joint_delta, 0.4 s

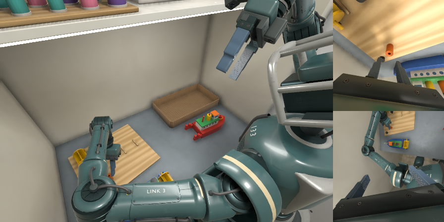R joints 144 -1 -67 70 -39 86 -98, 196 159 544, -5 54 -84, 24 -81 -53, 110. L joints 104 65 -115 88 90 -103 -17, 404 469 81, -36 26 -90, -61 -80 1, 38. Torso joints 379. Base. Camera 18 450 710, 60 -42 -68, -56 -83 2

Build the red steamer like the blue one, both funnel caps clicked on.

R500500500499500500500500 L514492471497504514505500
